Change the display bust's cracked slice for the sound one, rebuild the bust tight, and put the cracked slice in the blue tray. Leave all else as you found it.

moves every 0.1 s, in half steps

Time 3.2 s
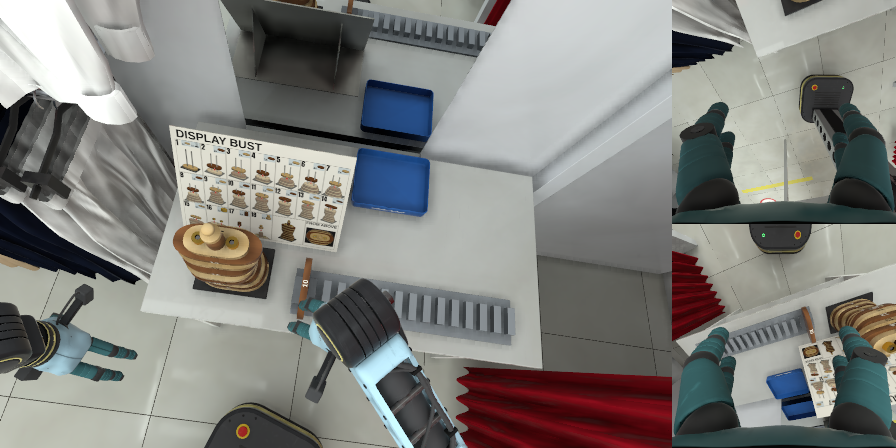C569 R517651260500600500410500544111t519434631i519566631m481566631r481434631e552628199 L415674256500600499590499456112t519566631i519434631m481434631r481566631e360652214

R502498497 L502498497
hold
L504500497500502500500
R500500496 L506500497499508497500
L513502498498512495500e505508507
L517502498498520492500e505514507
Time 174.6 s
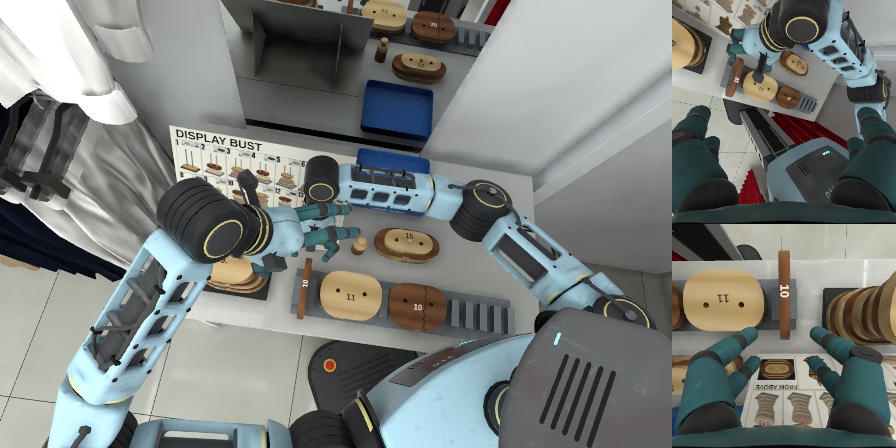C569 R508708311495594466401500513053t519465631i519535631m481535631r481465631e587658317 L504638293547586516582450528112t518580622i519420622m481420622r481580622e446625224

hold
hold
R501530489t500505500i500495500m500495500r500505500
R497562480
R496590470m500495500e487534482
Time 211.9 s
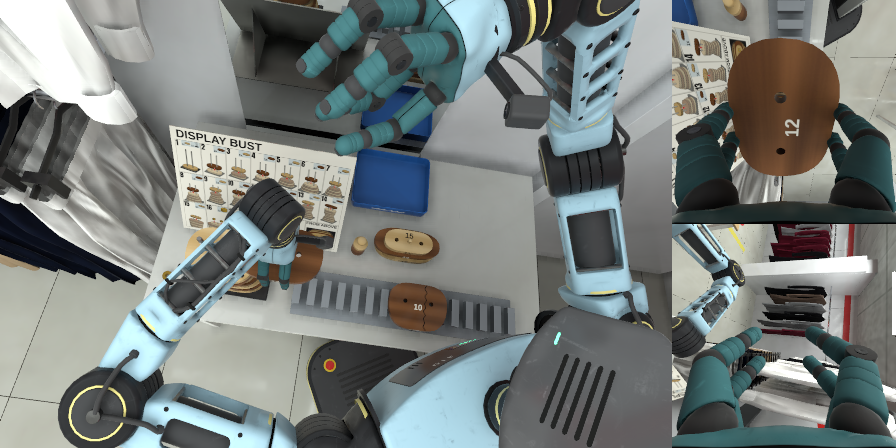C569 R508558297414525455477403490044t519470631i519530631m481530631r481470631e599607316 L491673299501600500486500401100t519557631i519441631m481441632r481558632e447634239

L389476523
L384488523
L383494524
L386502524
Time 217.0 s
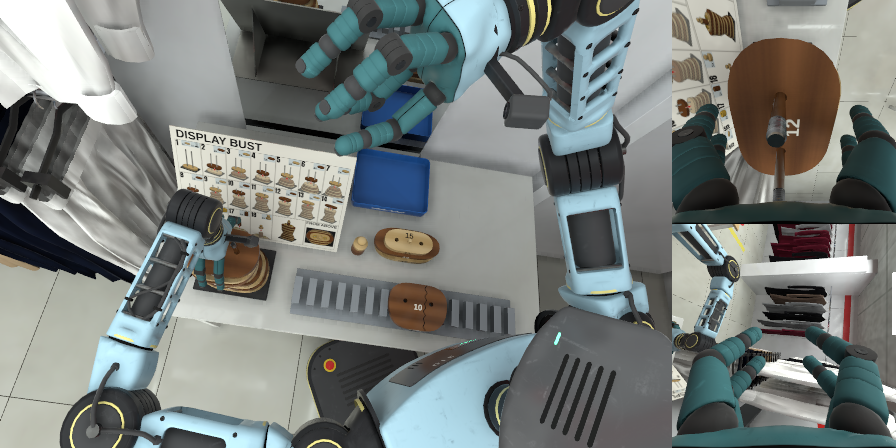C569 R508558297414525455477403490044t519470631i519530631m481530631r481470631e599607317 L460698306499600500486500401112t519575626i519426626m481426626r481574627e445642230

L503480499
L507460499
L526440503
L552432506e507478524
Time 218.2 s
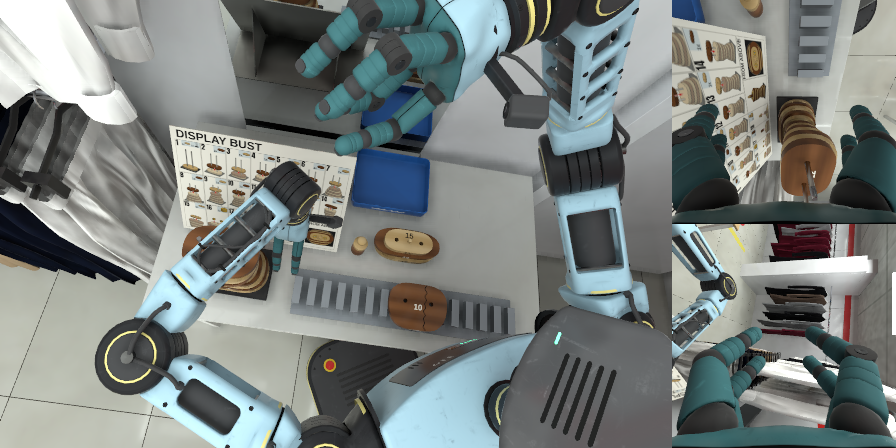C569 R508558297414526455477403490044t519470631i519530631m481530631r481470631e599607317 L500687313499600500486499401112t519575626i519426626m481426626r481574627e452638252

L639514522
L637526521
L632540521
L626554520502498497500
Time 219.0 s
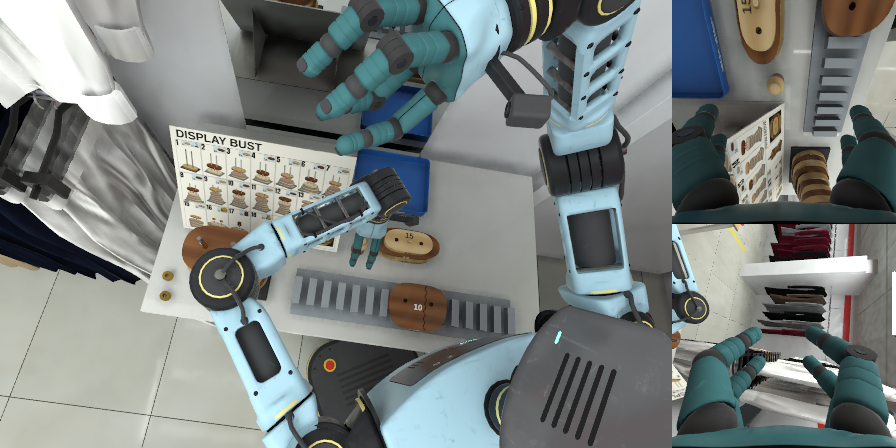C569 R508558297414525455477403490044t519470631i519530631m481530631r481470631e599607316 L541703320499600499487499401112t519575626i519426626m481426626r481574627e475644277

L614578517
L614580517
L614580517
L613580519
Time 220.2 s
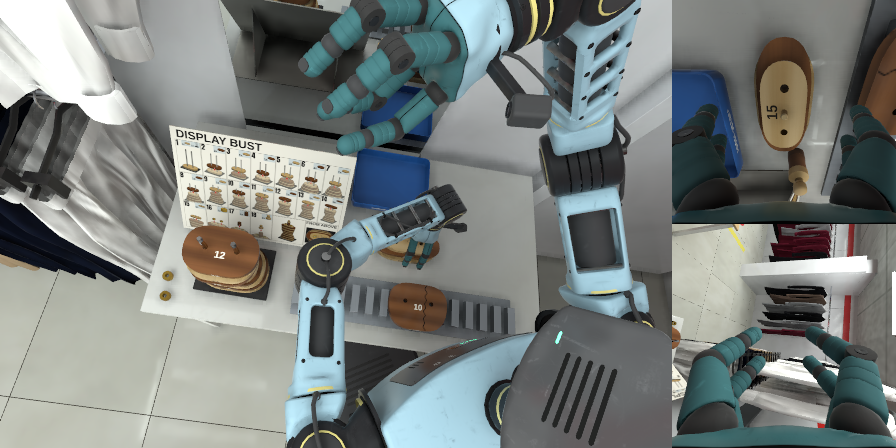C569 R509558297414525455477403490044t519470631i519530631m481530631r481470631e599607316 L576728326500600500487500401112t519575626i519426626m481426626r481574627e512658286

hold
hold
hold
L497500498
L495500497
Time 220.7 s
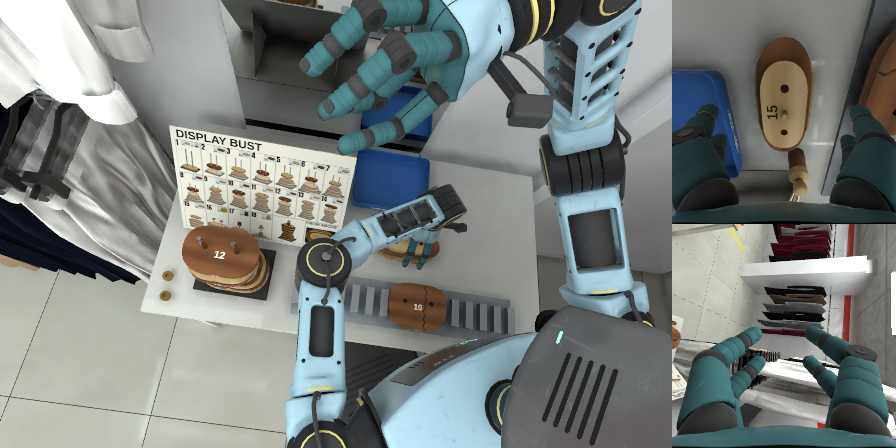C569 R509558297414525455477403490044t519470631i519530631m481530631r481470631e599607316 L576728326500600500487500401112t519575626i519426626m481426626r481574627e512658286

hold
hold
hold
L497524498t500495503i500505503m500505503r500494503e505506498
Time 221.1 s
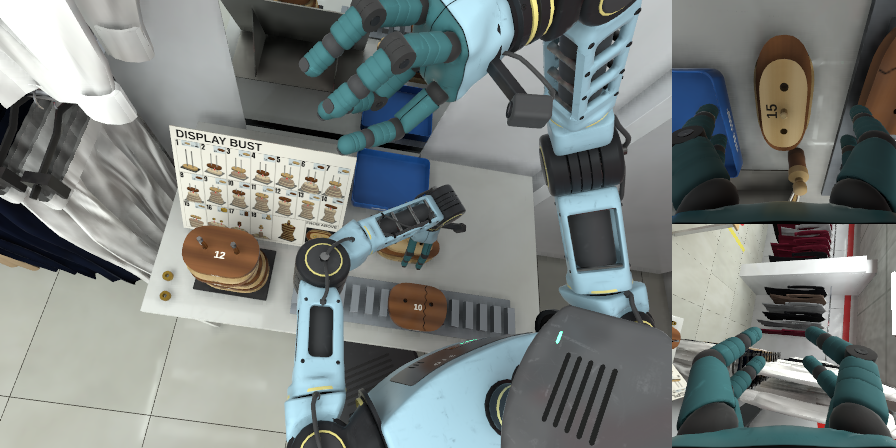C569 R509558297414525455477403490044t519470631i519530631m481530631r481470631e599607316 L575728326500600500487500401112t519574626i519426626m481426626r481574627e511658286

L497550498e509514496
L497576498t500495503e517530491
L499586497t500499501i500501501m500501501r500499501
L499576497t500493503i500510504m500510504r500490504
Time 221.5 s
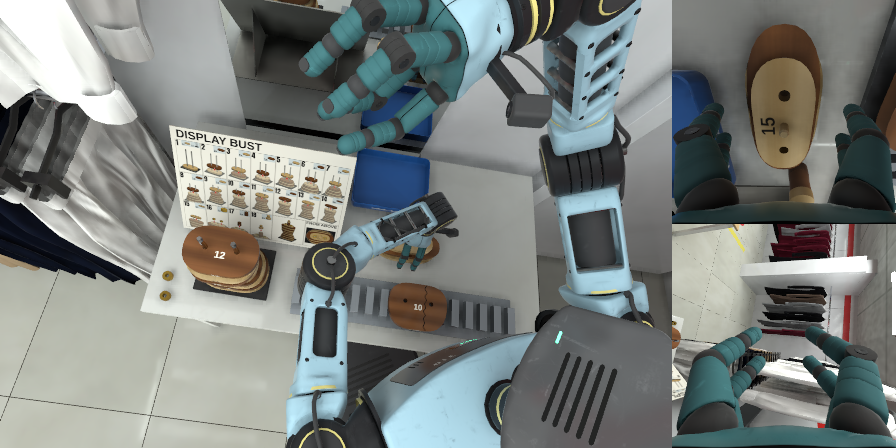C569 R509558297414525455477403490044t519470631i519530631m481530631r481470631e599607316 L575739326500600500487500401112t519569629i519430629m481431629r481569629e514662285

L499560497t500498501i500502501m500502501r500499501
L499536497
hold
L499506497
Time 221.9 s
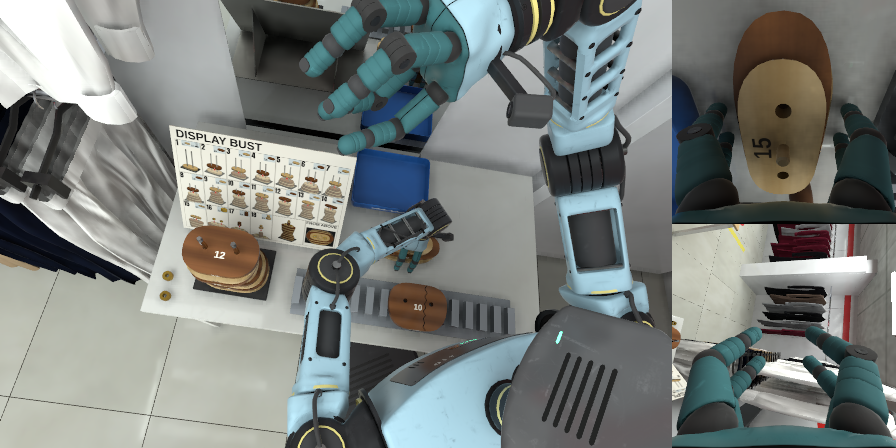C569 R509558297414525455477403490044t519470631i519530631m481530631r481470631e599607316 L575746326500600500487500401112t519567631i519433630m481433630r481567631e516666283

hold
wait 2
Lt500488501i500511501m500511501r500487501
hold
Lt500488500i500513501m500513501r500488500
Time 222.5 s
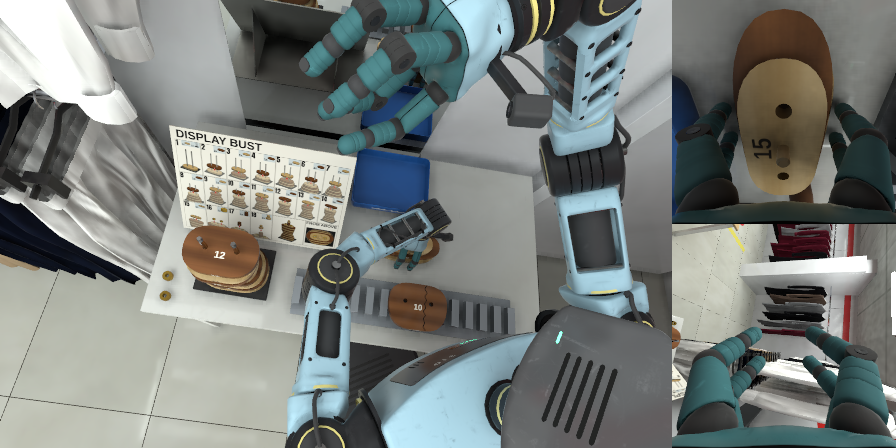C569 R509558297414525455477403490044t519470631i519530631m481530631r481470631e599607316 L575746326500600500487500401102t519558632i519440631m481440631r481559632e516666283

Lt500490499i500512500m500511500r500490499
Lt500498500i500505501m500504501r500497501
Lt500491501i500515501m500515501r500486501
Lt500483502i500527501m500527501r500474501
Lt500479500i500533499m500533499r500467499
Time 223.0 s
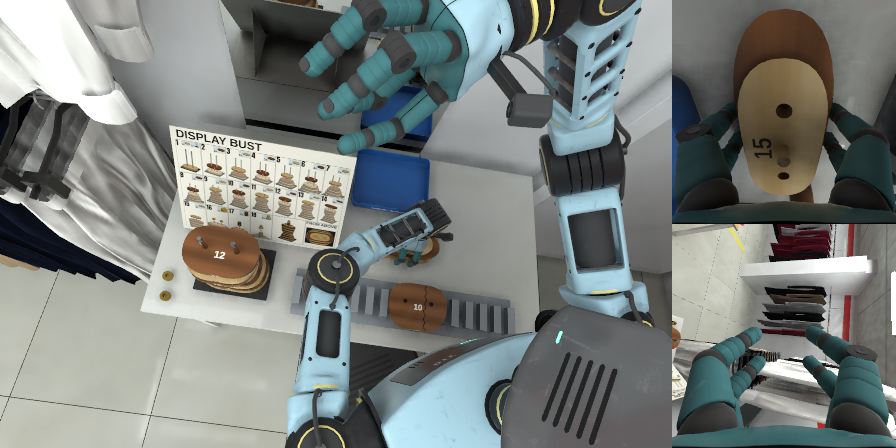C569 R509558297414525455477403490044t519470631i519530631m481530631r481470631e599607316 L575746326500600500487500401087t519551631i519448631m481448632r481551632e516666283

hold
Lt500480500
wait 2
L499484497
L499464497
L495430497
L490404497
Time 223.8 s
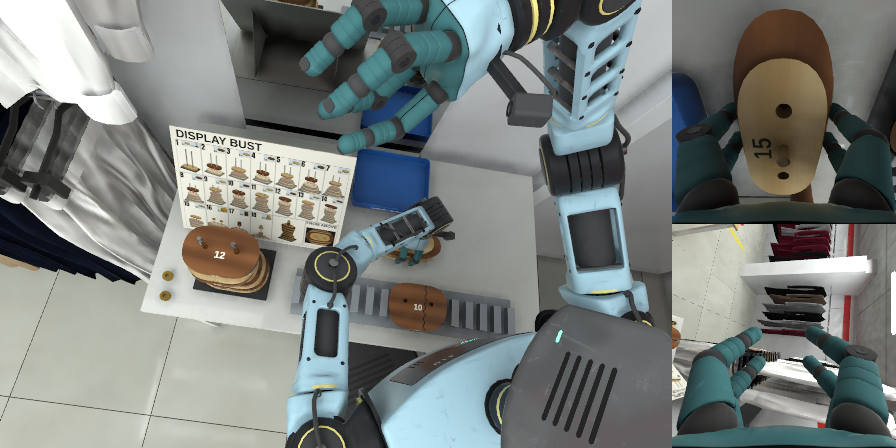C569 R509558297414525455477403490044t519470631i519530631m481530631r481470631e599607316 L574742326500600500487500401087t519551631i519448632m481448632r481551632e514664284

L480384496e455446516
L472380493e448438515
L464378491
L462378490
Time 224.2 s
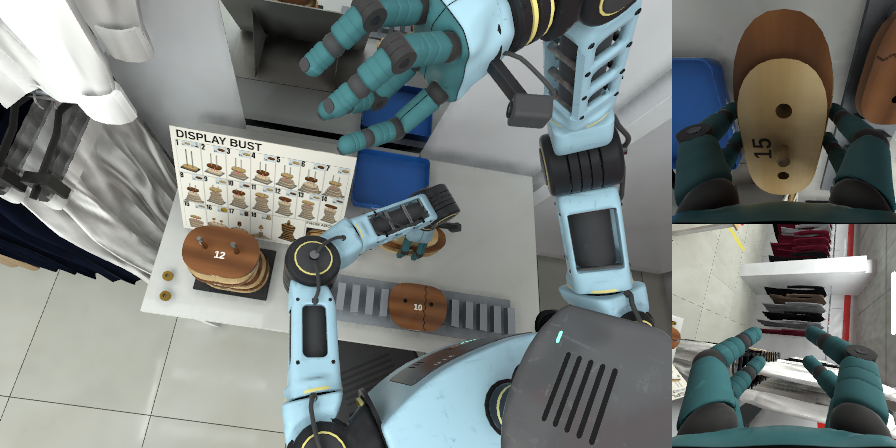C569 R509558297414525455477403490044t519470631i519530631m481530631r481470631e599607316 L571723325500600501487501401087t519551631i519448632m481448632r481551632e506655286

L462378490
L462380490
L461380492
L461380492e463444496
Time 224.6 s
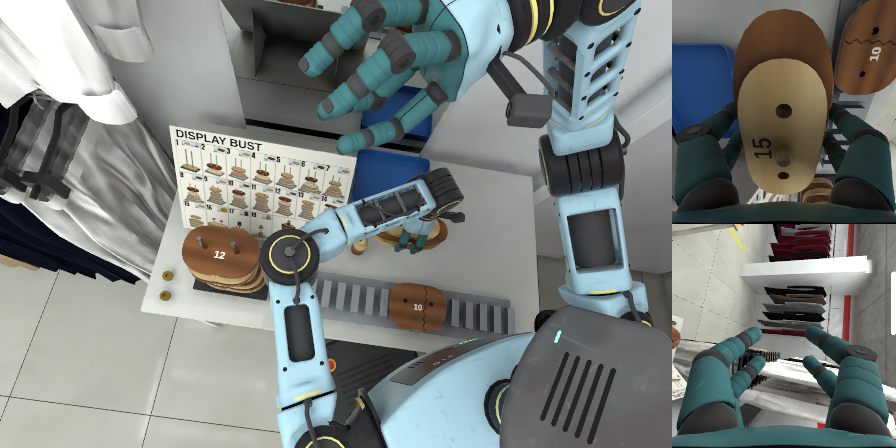C569 R509558297414525455477403490044t519470631i519530631m481530631r481470631e599607316 L565704324500600501487501401087t519551631i519448632m481448632r481551632e498647286

L461380492e467442493
L462380490e468444491
L462380490e474444490
L461378492e476446489
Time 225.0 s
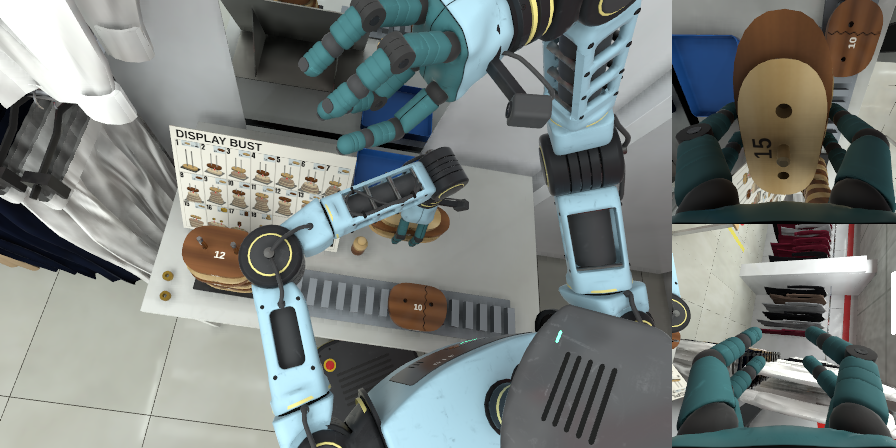C569 R509558297414525455477403490044t519470631i519530631m481530631r481470631e599607316 L558686323500600501487501401087t519551631i519448632m481448632r481551632e492638285

L459380491e477448487
L453384490e471438482
L433410485e452442471
L411438483e432460462
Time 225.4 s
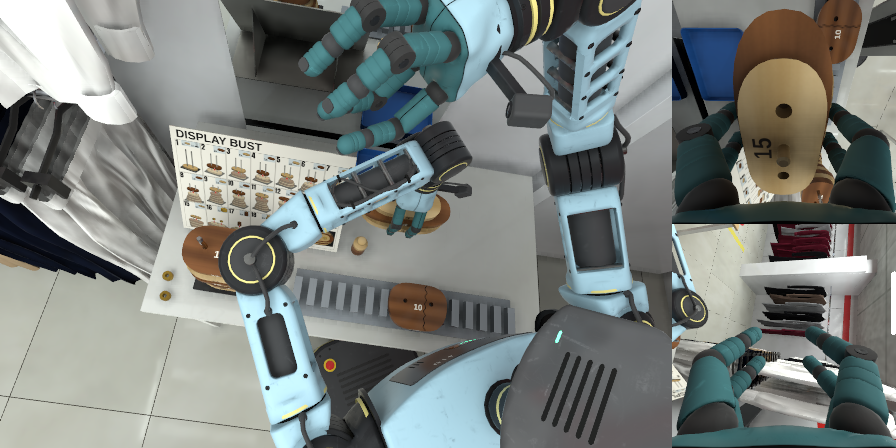C569 R509558297414525455477403490044t519470631i519530631m481530631r481470631e599607316 L551668322500600501486501401087t519551631i519448631m481448632r481551632e487629282

L393468479e418482454
L382488478
L377500478
L377504478
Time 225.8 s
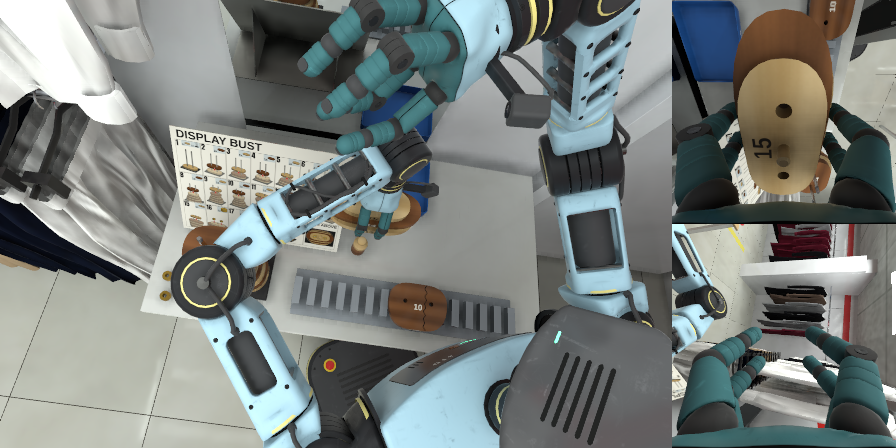C569 R508558297414525455477403490044t519470631i519530631m481530631r481470631e599607316 L533665319500600501486501401087t519551631i519448632m481448632r481551632e473627274

L378506476
L378508476
L378508476
L378506476e440512428
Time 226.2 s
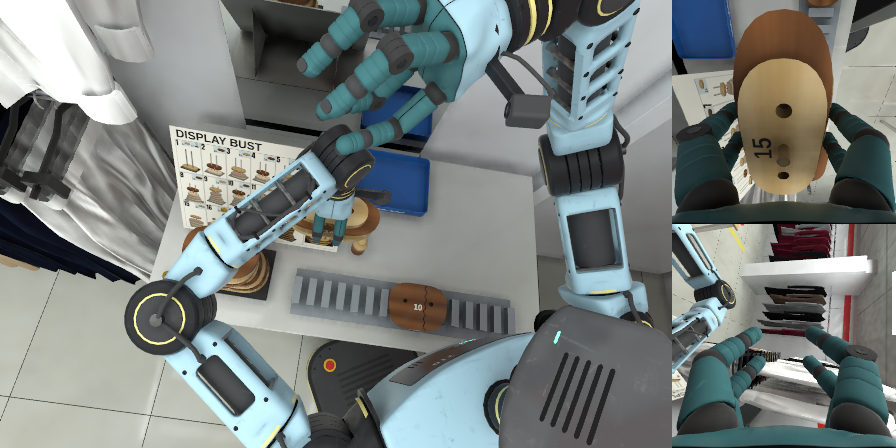C569 R508558297414525455477403490044t519470631i519530631m481530631r481470631e599607316 L514666316501600501486501401087t519551631i519448632m481448632r481551632e461631263

L378506476e445510426
L378506476e453508428
L380506477499500502500
L380508477
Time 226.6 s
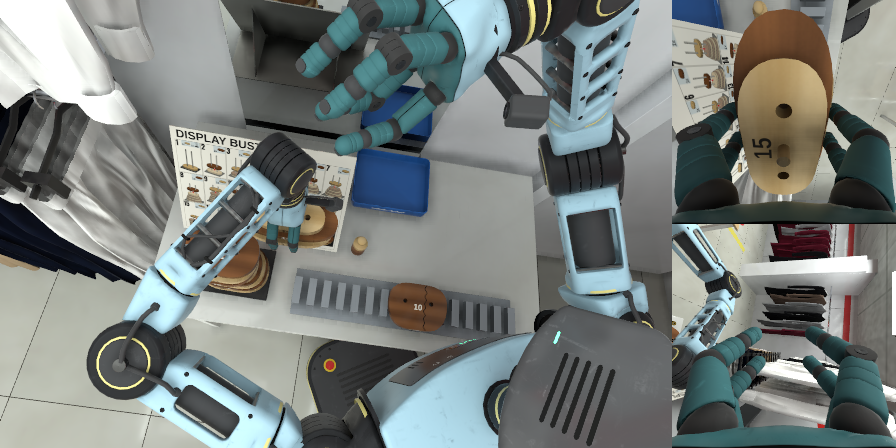C569 R508558297414525455477403490044t519470631i519530631m481530631r481470631e599607316 L494668312501600501486501401087t519551631i519448632m481448632r481551632e452632251

L380508477
L380506477
L379506479499500502500
L384510479
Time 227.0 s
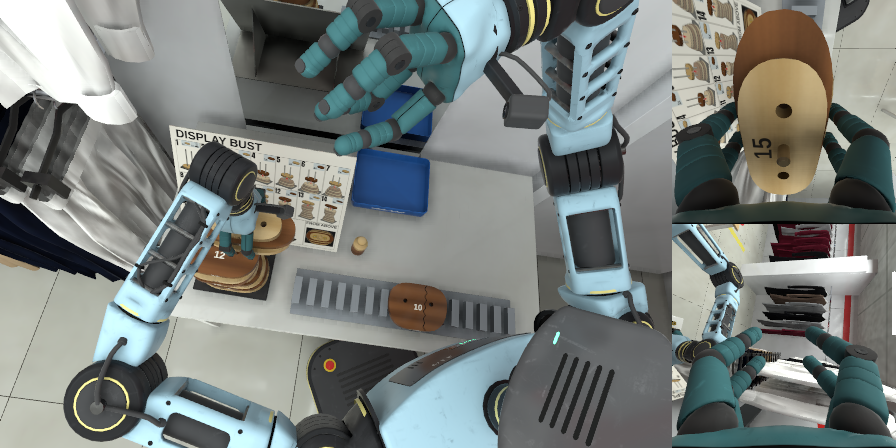C569 R508558297414525455477403490044t519470631i519530631m481530631r481470631e599607316 L474669309501600500486501401087t519551631i519448632m481448632r481551632e447635240

L401528481
L422546484
L453548490
L478536495
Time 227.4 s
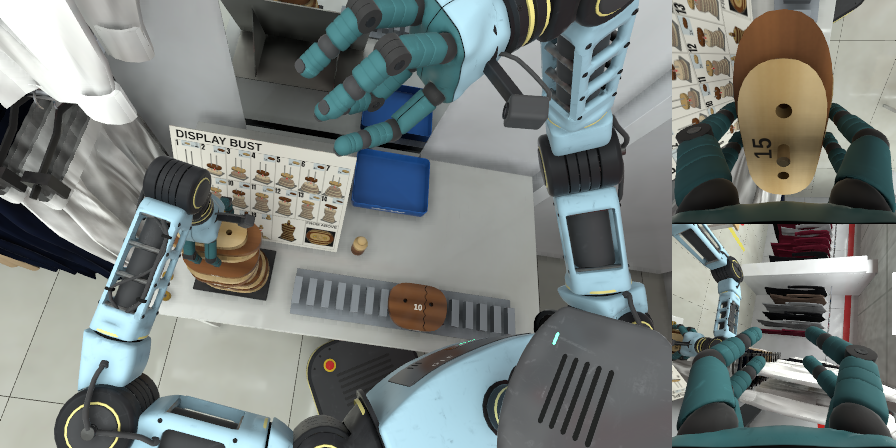C569 R508558297414526455477403490044t519470631i519530631m481530631r481470631e599607316 L460676307501600500486500401087t519551631i519448632m481448632r481551632e445638233

L495518497
hold
hold
hold
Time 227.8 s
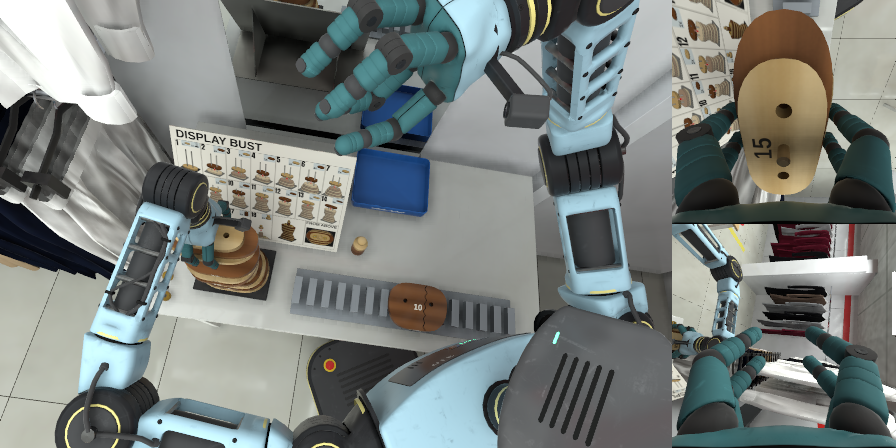C569 R508558297414525455477403490044t519470631i519530631m481530631r481470631e599607316 L459678307500600500486500401087t519551631i519448632m481448632r481551632e445638233

hold
hold
L505496498
L507496499
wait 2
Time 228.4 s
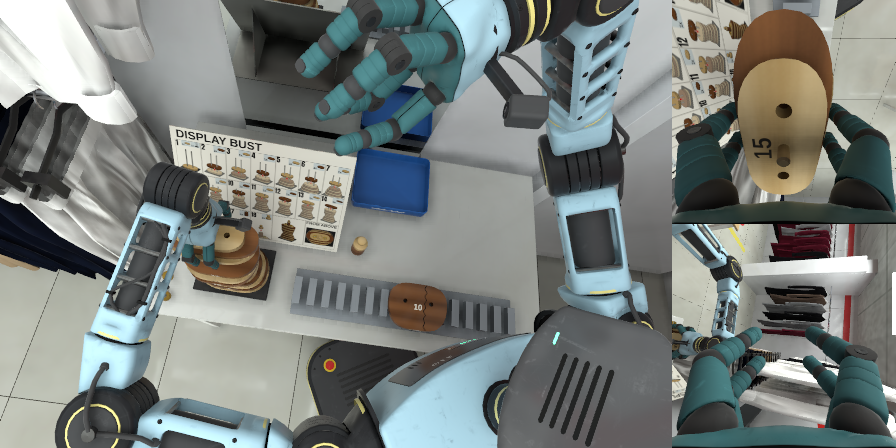C569 R508558297414525455477403490044t519470631i519530631m481530631r481470631e599607316 L459678307500600500486500401087t519551631i519448632m481448632r481551632e445639233

L505496498
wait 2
Li500533499r500470499
L504498497
L504502497
L504506497
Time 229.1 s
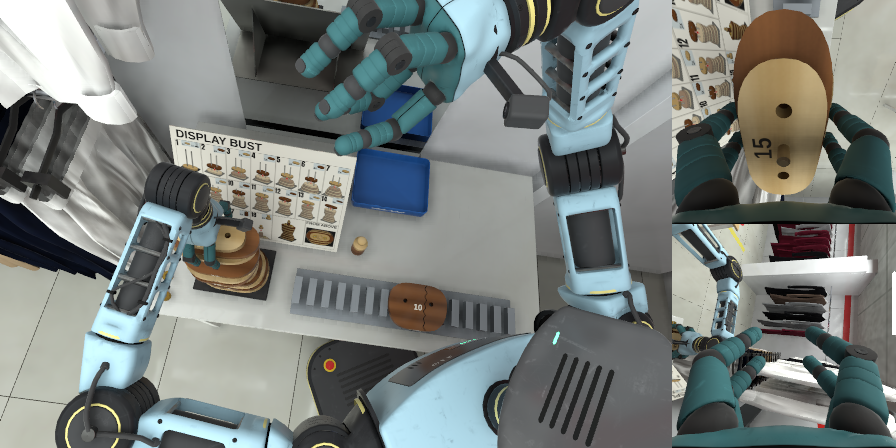C569 R508558297414525455477403490044t519470631i519530631m481530631r481470631e599607316 L459679307500600500486500401087t519551631i519448632m481448632r481551632e445639233

L504510497
L504508497
hold
hold
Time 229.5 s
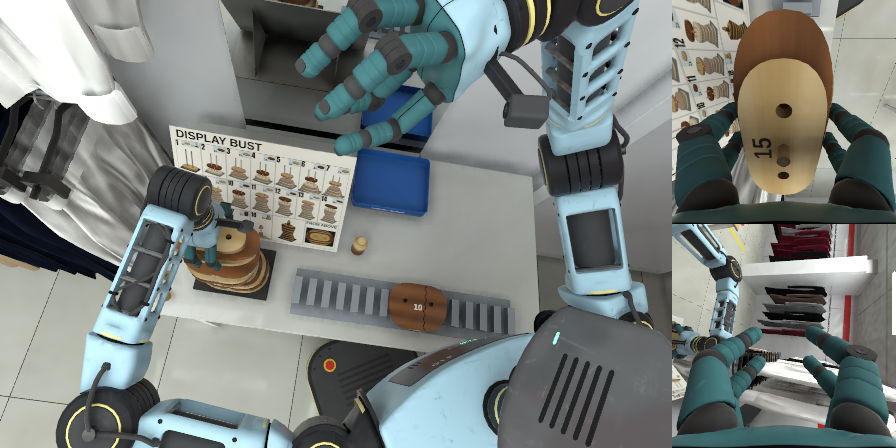C569 R508558297414525455477403490044t519470631i519530631m481530631r481470631e599607316 L459680307500600500486500401087t519551631i519448632m481448632r481551632e445639232

hold
hold
L503504499
L503512499e501496498
L503518499
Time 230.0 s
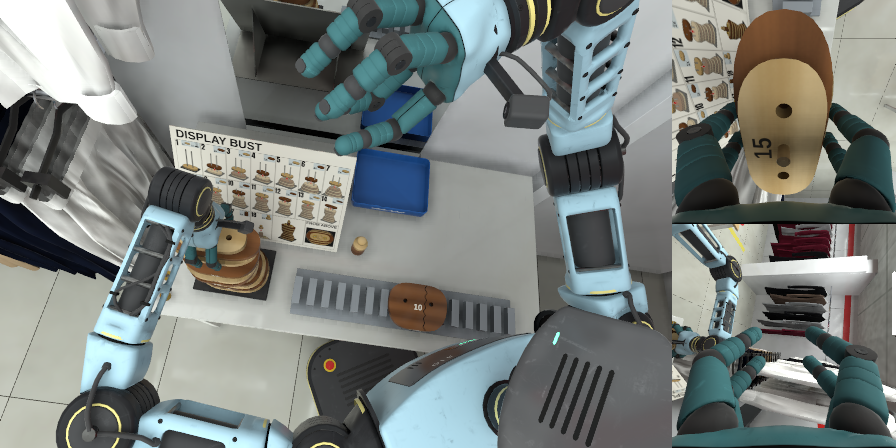C569 R508558297414525455477403490044t519470631i519530631m481530631r481470631e599607316 L459682307500600500486500401087t519551631i519448632m481448632r481551632e445639232

L503520499
L503522499
L504522497
L504522497
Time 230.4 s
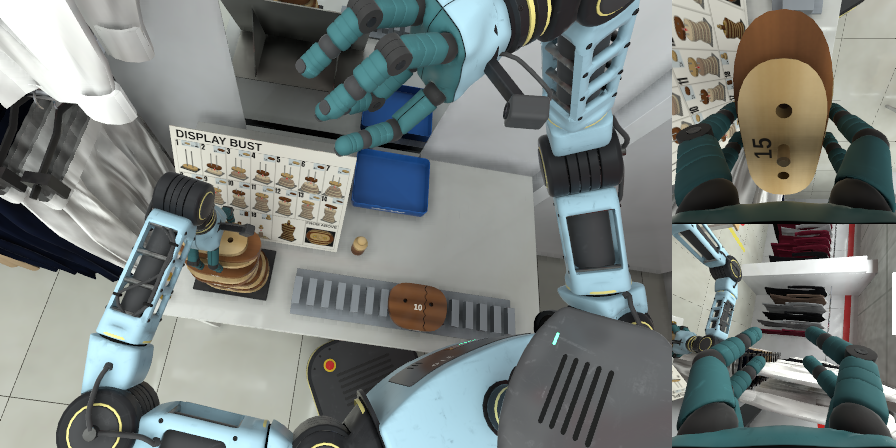C569 R508558297414525455477403489044t519470631i519530631m481530631r481470631e599607316 L459686307500600500486500401087t519551631i519448632m481448632r481551632e445640232

L504520497
L503514499
hold
hold
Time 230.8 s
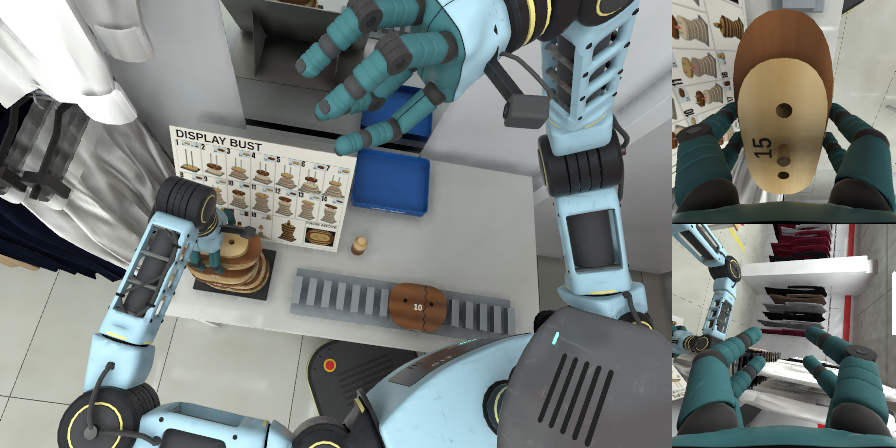C569 R508558297414525455477403489044t519470631i519530631m481530631r481470631e599607316 L459689307500600500486500401087t519551631i519448632m481448632r481551632e445640232

hold
hold
L503508499
L504520497
L504528497
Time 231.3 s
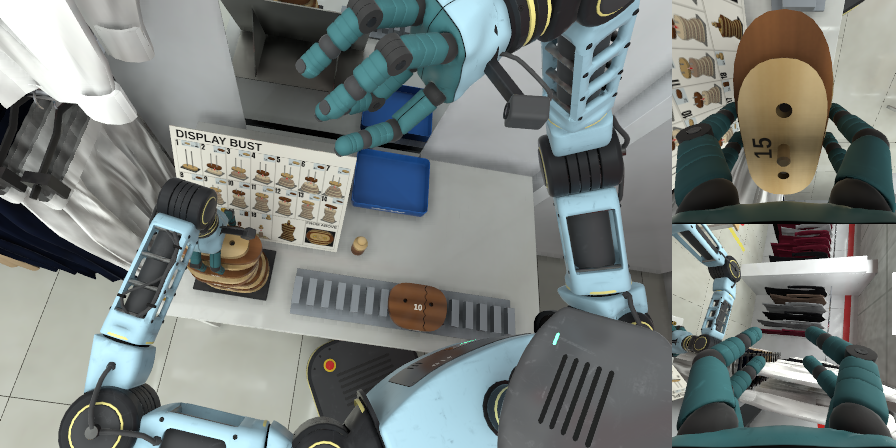C569 R508558297414525455477403489044t519470631i519530631m481530631r481470631e599607316 L459691307500600500486500401087t519551631i519448632m481448632r481551632e445641232

L504526497
hold
hold
hold
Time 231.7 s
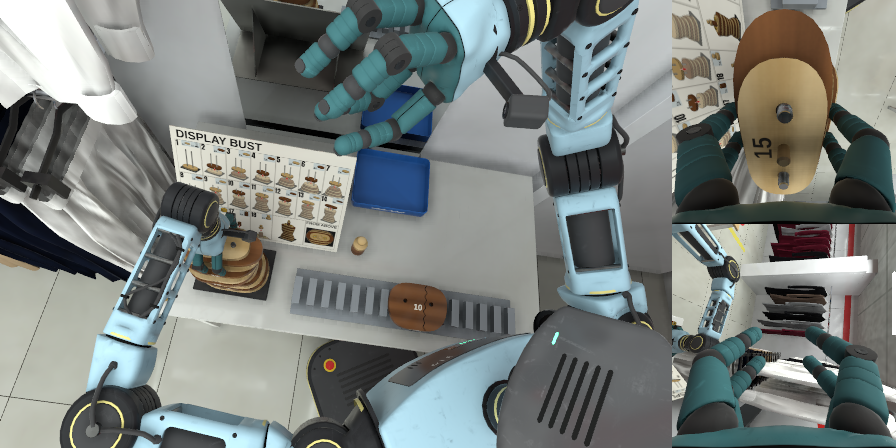C569 R508558297414525455477403490044t519470631i519530631m481530631r481470631e599607316 L460694307500600500486500401087t519551631i519448632m481448632r481551632e445642231

L503498499
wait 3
L504498497t500485501i500525500m500525500r500478500
Lt500495501i500508501m500508501r500492501
Lt500501500i500499500m500499500r500501500
Lt500503500i500497500m500497500r500503500
Lt500505500i500495500m500495500r500505500
Lt500511500i500491500m500490500r500510500
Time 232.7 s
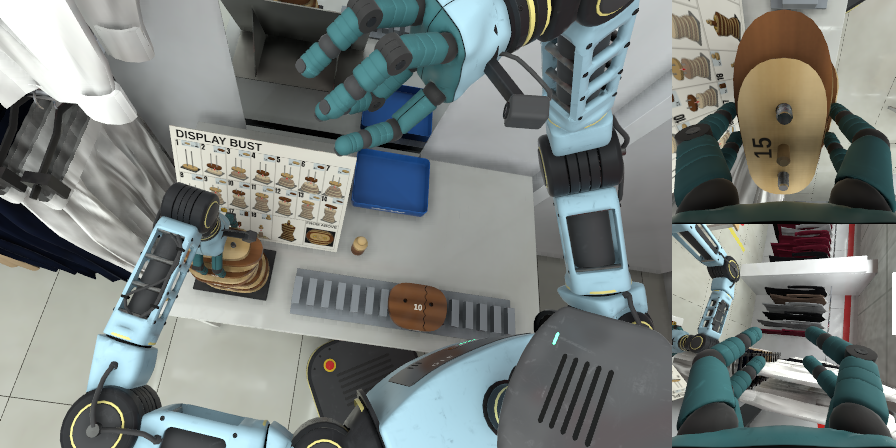C569 R508558297414525455477403490044t519470631i519530631m481530631r481470631e599607316 L460694307500600500486500401094t519554631i519444631m481444632r481554632e445642231

Lt500508500i500493500m500492500r500508500
Li500496500m500496500
L501492498
L501466498
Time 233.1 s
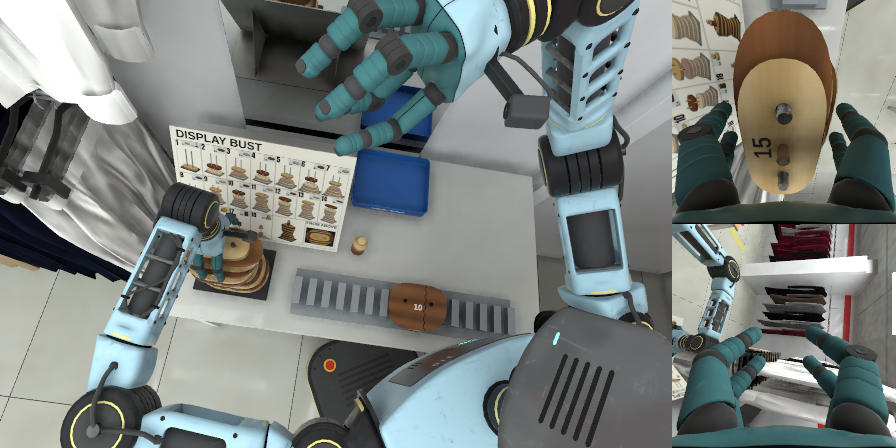C569 R508558297414525455477403490044t519470631i519530631m481530631r481470631e599607316 L460694307500600500486500401109t519562631i519438631m481437632r481562632e445642231

L503434499
L503408499
L503402499
L503428499
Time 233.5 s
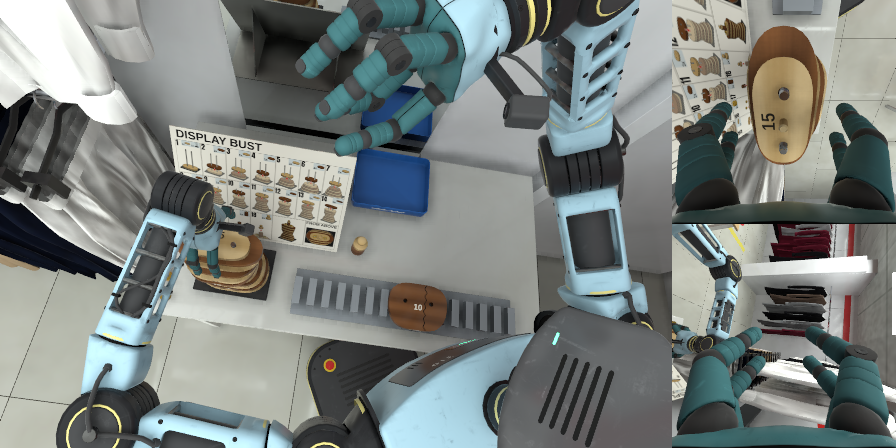C569 R508558297414525455477403490044t519470631i519530631m481530631r481470631e599607316 L459682307500600500486500401109t519562631i519438631m481437632r481562632e445639232

L503458499499500502500
hold
hold
hold
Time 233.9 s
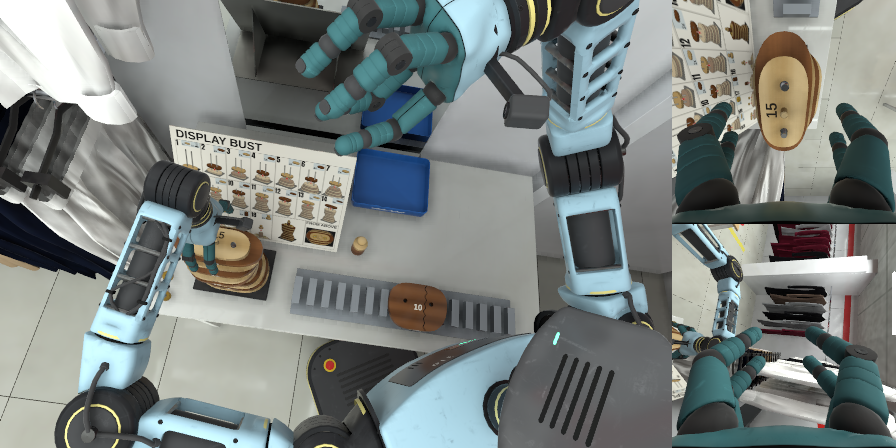C569 R508558297414525455477403490044t519470631i519530631m481530631r481470631e599607316 L459677307500600500486500401109t519562631i519438631m481437632r481562632e445638233

hold
L474500497500470500500t500495500i500505500m500504500r500496500
L445500497500438500500t500489500i500511500m500511500r500490500
L420500496500410500500t500489499i500511499m500510499r500490499e499496490
